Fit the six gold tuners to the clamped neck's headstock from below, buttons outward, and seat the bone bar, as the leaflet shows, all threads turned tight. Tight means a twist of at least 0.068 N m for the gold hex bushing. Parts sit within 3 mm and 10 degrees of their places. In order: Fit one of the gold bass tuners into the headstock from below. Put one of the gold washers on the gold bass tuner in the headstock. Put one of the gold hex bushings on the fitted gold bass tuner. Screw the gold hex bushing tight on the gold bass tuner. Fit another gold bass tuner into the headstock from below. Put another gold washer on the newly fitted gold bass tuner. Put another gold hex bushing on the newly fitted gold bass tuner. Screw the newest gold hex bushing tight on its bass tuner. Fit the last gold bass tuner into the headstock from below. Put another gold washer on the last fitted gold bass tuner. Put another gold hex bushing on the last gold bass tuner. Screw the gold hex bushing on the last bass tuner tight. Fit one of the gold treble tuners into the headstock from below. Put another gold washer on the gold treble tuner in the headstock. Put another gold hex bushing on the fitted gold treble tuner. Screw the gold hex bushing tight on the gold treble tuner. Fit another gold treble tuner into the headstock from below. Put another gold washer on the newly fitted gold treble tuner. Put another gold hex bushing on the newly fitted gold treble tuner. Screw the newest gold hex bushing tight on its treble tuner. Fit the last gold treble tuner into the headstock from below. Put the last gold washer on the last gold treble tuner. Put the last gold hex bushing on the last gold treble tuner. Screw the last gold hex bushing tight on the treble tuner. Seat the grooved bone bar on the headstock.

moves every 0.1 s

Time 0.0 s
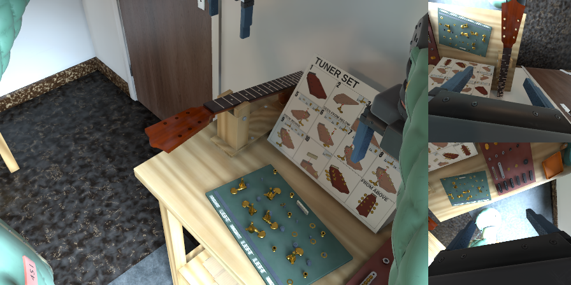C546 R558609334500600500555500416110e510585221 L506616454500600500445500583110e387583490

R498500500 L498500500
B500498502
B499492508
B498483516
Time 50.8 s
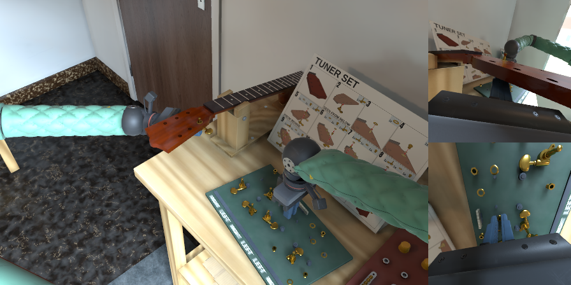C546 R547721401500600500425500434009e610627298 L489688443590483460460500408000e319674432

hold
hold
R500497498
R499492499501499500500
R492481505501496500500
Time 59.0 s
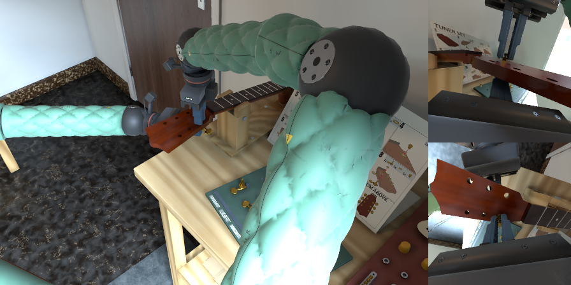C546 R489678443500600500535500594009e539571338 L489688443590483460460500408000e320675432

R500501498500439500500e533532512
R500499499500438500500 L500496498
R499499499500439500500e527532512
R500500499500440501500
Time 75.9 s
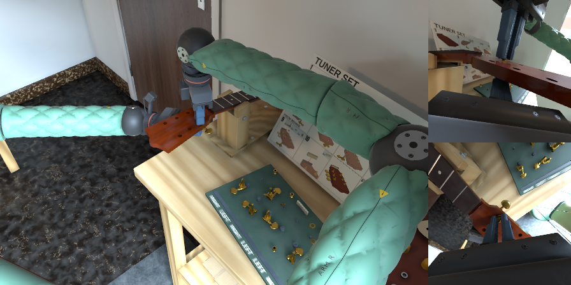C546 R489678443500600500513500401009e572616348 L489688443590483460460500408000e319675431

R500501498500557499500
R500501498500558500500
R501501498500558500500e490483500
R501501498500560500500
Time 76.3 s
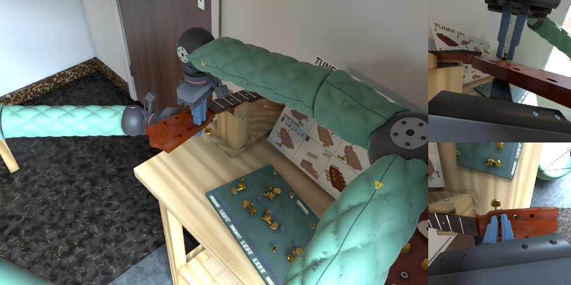C546 R489678443500600500435500424009e569608347 L489688443590484460460500408000e319675431

R501501498500560499500 L501497498
R500501498500560499500e485480499
R500501498500561499500
R500501498500561500500e482478499
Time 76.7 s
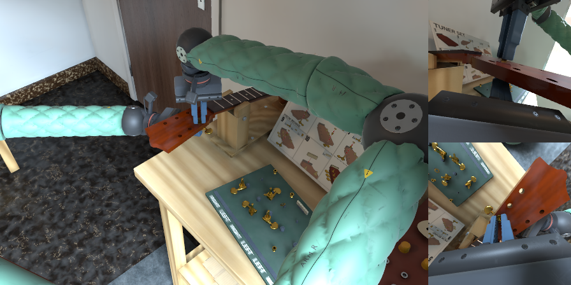C546 R488678443500600500401500490009e564598345 L489688443590483460460500408000e319675431

R501501498500561500500
R501501498500562500500
R501501498500560499500e477478500
R501501498499560499500
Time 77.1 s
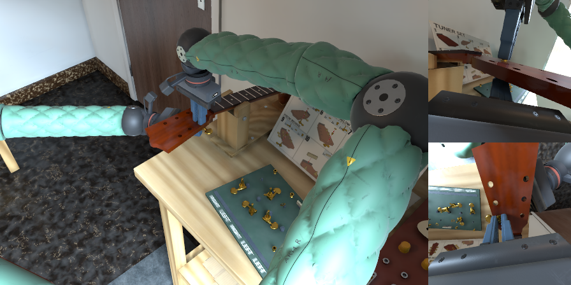C546 R488678443500600500436500577009e557588342 L489688443590483460460500408000e319675431

R501501498499561500500e471476499
R501501498500562500500
R500501498500561499500
R500501498500560499500
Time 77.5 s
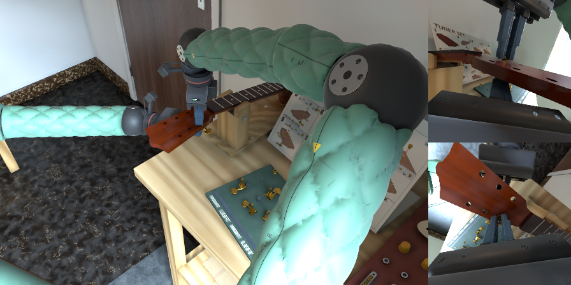C546 R489678443499600500507500600009e545576339 L489688443590483460460500408000e320675432

R501501498500554499500
R501501498500532500500
R501501498500512500500
hold
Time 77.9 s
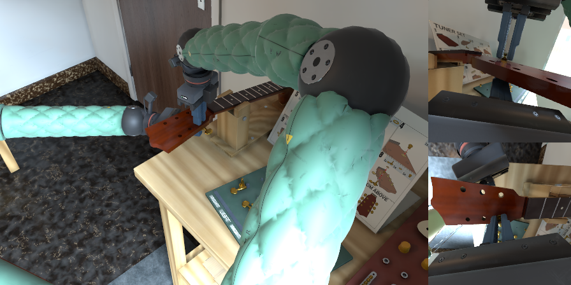C546 R489678443499600501555500584009e537570338 L489688443590483460460500408000e320675432

hold
R500500498500500500500
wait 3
R500501498500475500510
R501501498500450500507
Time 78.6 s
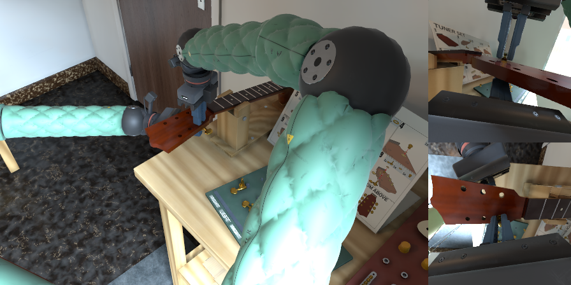C546 R489678443500600501553500585009e539571338 L489688443590483460460500408000e320675432

R501501498500439500500 L501496499
R501501498500439500500
R500500499500439500500e526532512
R500500499500439500500
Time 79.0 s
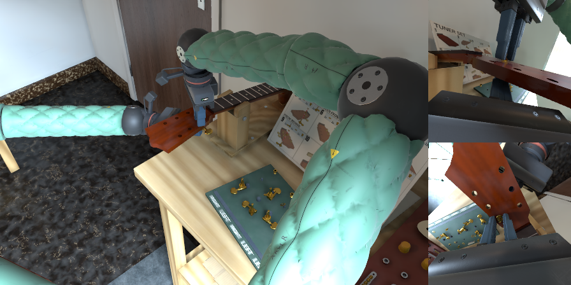C546 R489678443500600500471500596016e552583341 L489688444590484460460500408000e319675431

R499500498500439500500
R500500498500439500500
R501500498500439501500e518531511 L501497498
R501500498500439501500
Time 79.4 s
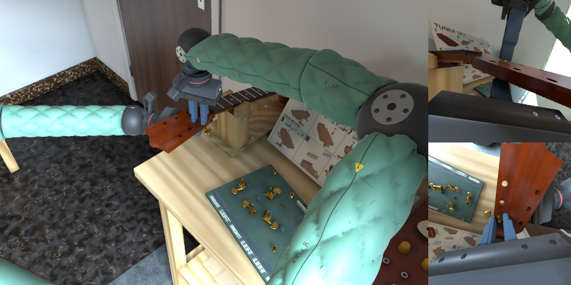C546 R488678443500600499408501539016e561594344 L489688444590484460460500408000e319675431

R500500498501439500500 L501497498
R500501499501439500500e512528510
R501500499500440500500
R500500499500439500500
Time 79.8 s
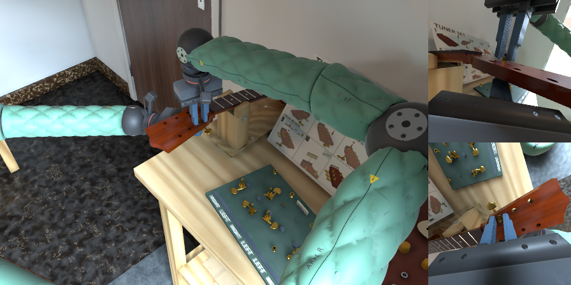C546 R489678444500600500416500445016e567604346 L489688443590483460460500408000e319675431

R500501498500440500500e508526509
R500501498500441500500
R500500498500442500500
R501500498500443500500e504522508
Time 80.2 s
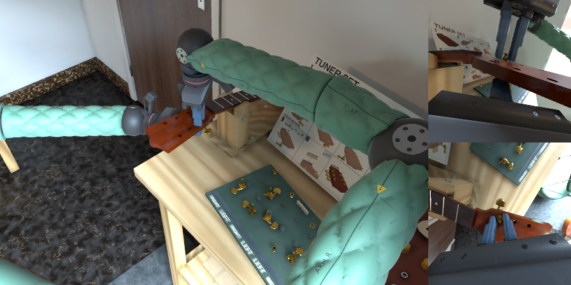C546 R488678443501600500486500401016e571613348 L489688443590483460460500408000e319675431

R501500498500442501500
R500500499500442500500e503520507
R500501499500442500500 L501496498
R500500499500442500500e502520507
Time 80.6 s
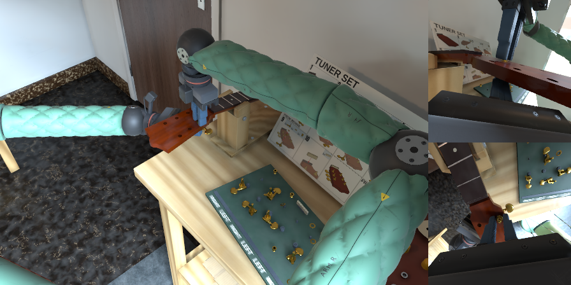C546 R489678444500600500563500422016e573620349 L489688443590483460460500408000e319675431

R500500498500441500500
R500499498500443500500e500517507
R500500498500454500500
R501500498500477500500
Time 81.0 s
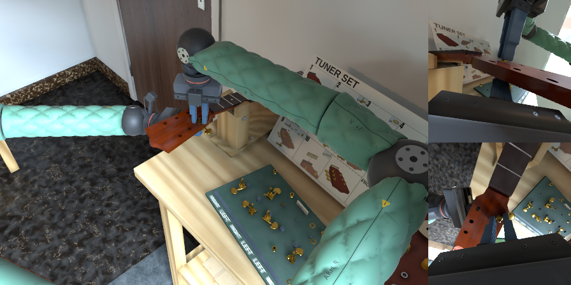C546 R489678444500600500599500489016e575627351 L489688443590484460460500408000e319675431

R500500498 L500497498
hold
hold
R500500499500500500484
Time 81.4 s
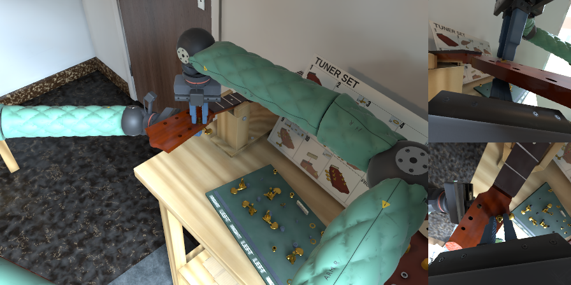C546 R488678443500600500600500495016e575627351 L489688443590483460460500408000e319675431

hold
hold
hold
R501501497500513500500
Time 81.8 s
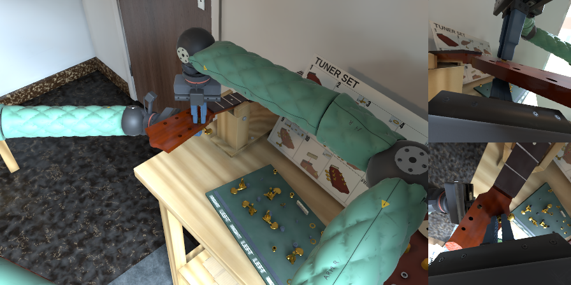C546 R488678444500600500600500495009e575627351 L489688443590483460460500408000e319675431

R501501497500535500500e496493501
R501501498500552500500
R500501498500557500500
R500501498500558500500e493487500 L501497499
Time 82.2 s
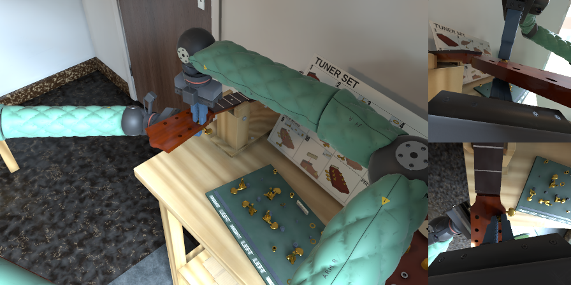C546 R489678444500600500584500446009e574623350 L489688443590483460460500408000e319675431

R500501498500559500500
R500501498500558500500
R500501498500559500500e492484500 L501496498
R500501498500558500500
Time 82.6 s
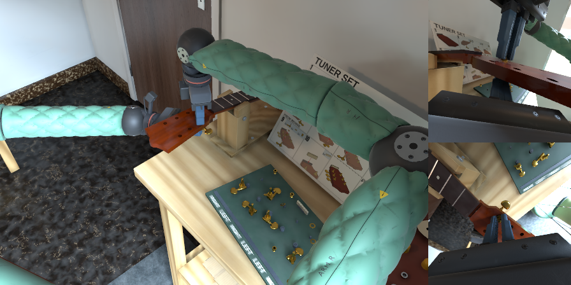C546 R489678443500600500505500400009e572615348 L489688443590483460460500408000e319675431

R500501498500558500500
R500501498500558500500e489484500
R500501499500558500500
R500501499500558499500 L500497499
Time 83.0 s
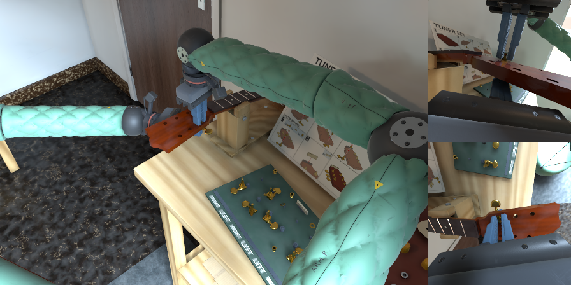C546 R489678443500600500429500429009e568607346 L489688443590483460460500408000e319675431

R500501499500558500500e487482500
R500501499501558500500
R500501499501558499500 L501497498
R501501499500548499500
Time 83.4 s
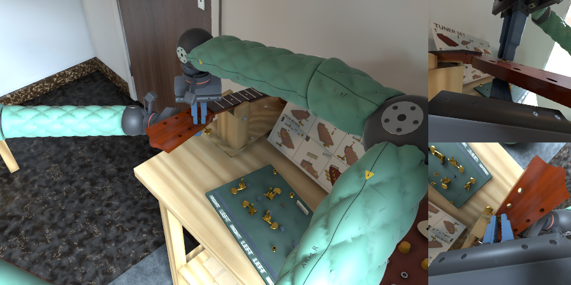C546 R488678443500600500400500494009e563598344 L489688443590483460460500408000e319675431

R501501499500530500500e490492502
R501501499500516500500
R501501499500510500500
R501501499501509500500
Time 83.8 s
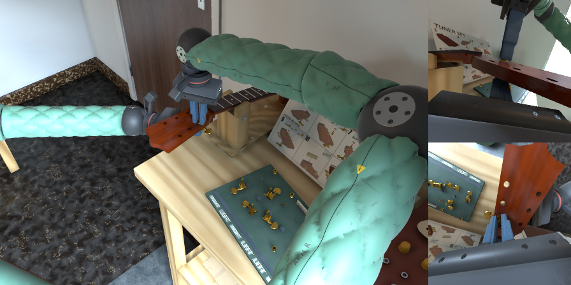C546 R488678443500600499406500534009e561594344 L489688443590483460460500408000e320675432

R501501499501509500500
R501501499500514499500
R501501499500521499500 L500496498
R501501499501527500500
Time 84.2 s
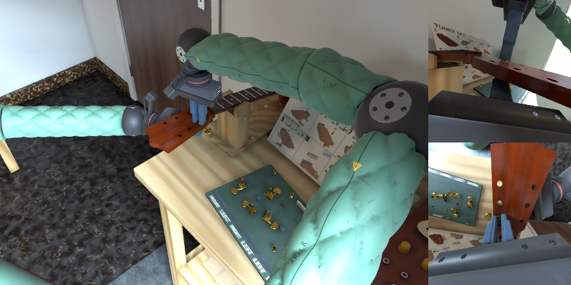C546 R488678443500600499416501554009e559591343 L489688443590483460460500408000e319675431

R501501499501529500500e488490501
R501501499500525500500
R501501499500517499500 L501497499
R501501499500512499500
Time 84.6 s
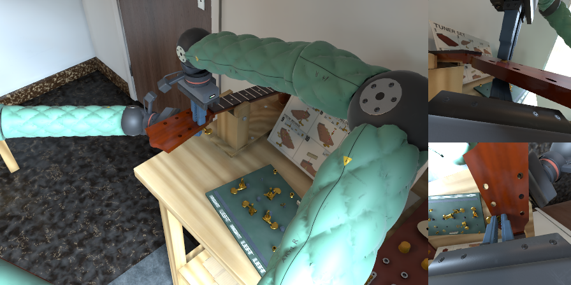C546 R488678443500600499440500580009e555587342 L489688443590484460460500408000e319675431

R501501499500510500500
R501500498500496500500
hold
hold
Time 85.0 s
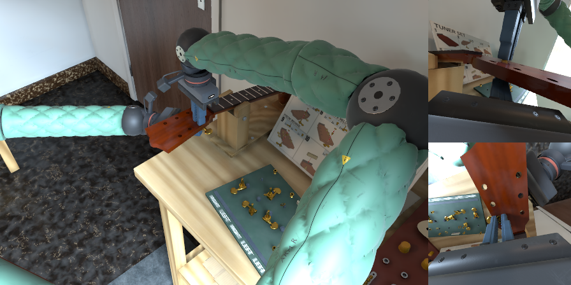C546 R488678443500600499441501581009e555587342 L489688444590483460460500408000e320675432

hold
hold
R500500498500514500500
R500500498500527500500
R500500498500534500500
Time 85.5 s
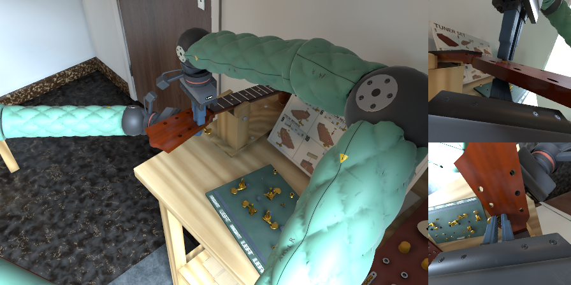C546 R488678443500600499456500590009e554584342 L489688443590483460460500408000e320675432

R501500498500532500500
R501500498500521500500
hold
hold
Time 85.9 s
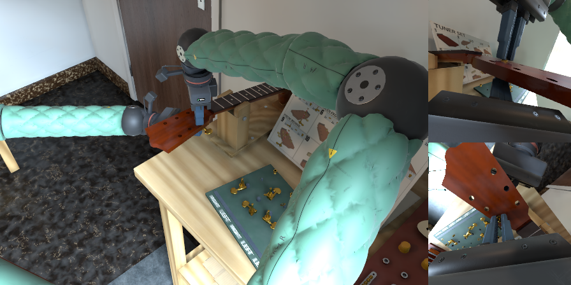C546 R488678443499600500485500599009e550581340 L489688444590483460460500408000e320675432

hold
R501500498500519499500e486493503 L501496498
R500500498500535499500
R500500498500528499500
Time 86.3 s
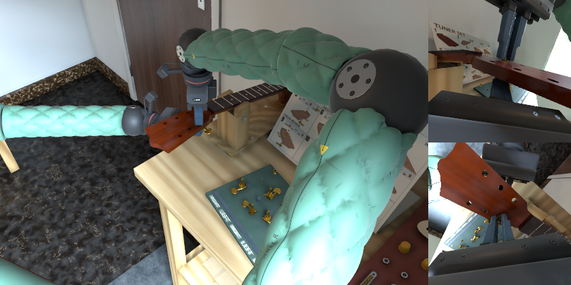C546 R488678443499600500509500600009e546577340 L489687443590483460460500408000e320675432

R501500498500511500500
hold
L501497498
R501500498500500500522
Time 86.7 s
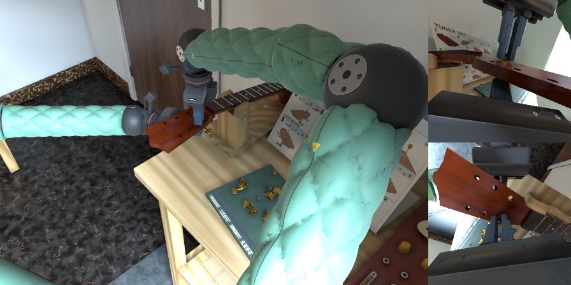C546 R488678443499600500518500598009e545576339 L489687443590484460460500408000e320675432

hold
hold
hold
hold
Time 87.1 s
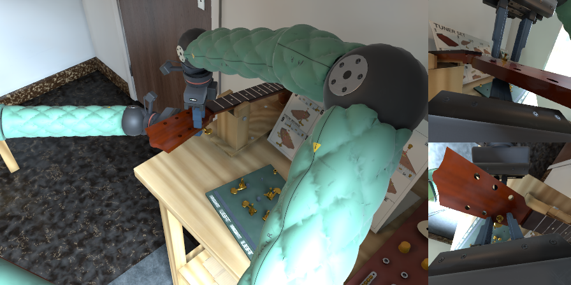C546 R489678443499600500518500598031e545576339 L489688443590483460460500408000e320675432

R500497498 L500499498
R501493497 L500502498
R505485493500497500500 L500507498
R512482487500493500500 L500513497
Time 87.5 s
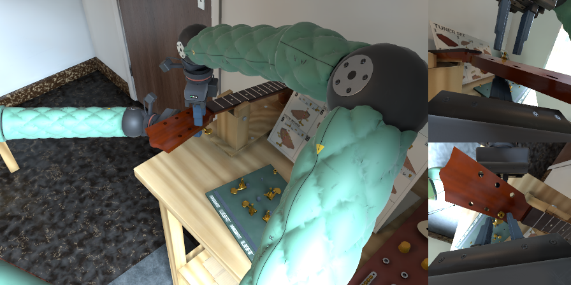C546 R490674442499600500516500599031e546575338 L489689443590482460460501408000e320676431

R525496474500488500500 L496517494
R535517463500484500500 L492516490
R538535458500481500500 L489514487500501500500
R535543462500481500500 L489512485e493503496
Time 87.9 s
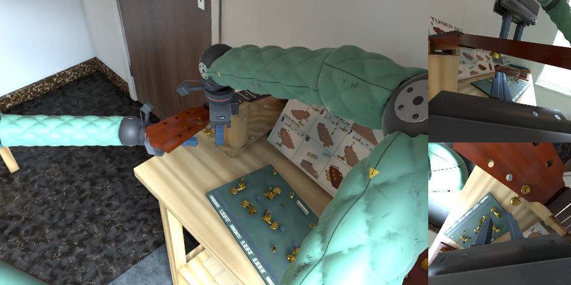C546 R503682428500600500492500600031e560577328 L485695439590482460459501409000e317680430

R529550468500481500500e545537494 L491509488
R523555475500481500500e541543501 L494505492
R516560484500481500500e528541511 L497503496500500500500
R507558493500483499500e513534519 L499501498
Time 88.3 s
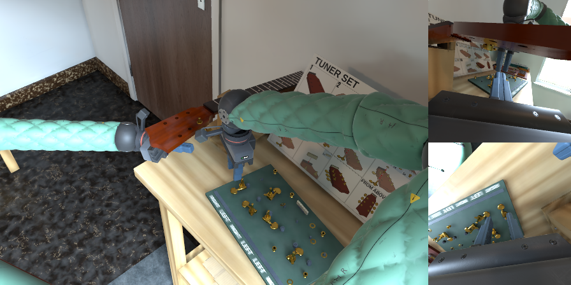C546 R511705419500600500466500594031e575591326 L483697437590482460459500409000e314680428

R499543500501487499500
R496527502501492500500e506526516
R497512501e506519509
R500505499500499500500 L501500498500500500500
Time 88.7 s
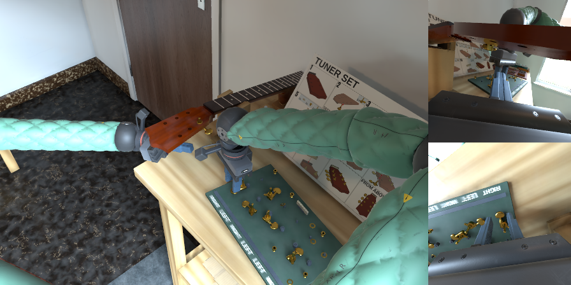C546 R510715420500600501456499590031e578600332 L483697437590482460459500409000e314680428

hold
R500500499
hold
hold
hold
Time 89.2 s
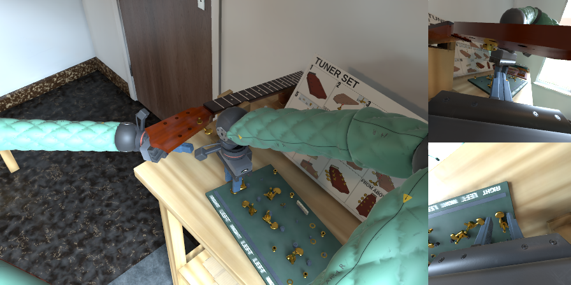C546 R510715420500600500456500590031e578600332 L483697437590482460459500409000e314680428

R501501499
L500500499
hold
R500500499
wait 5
R500505499500501500500
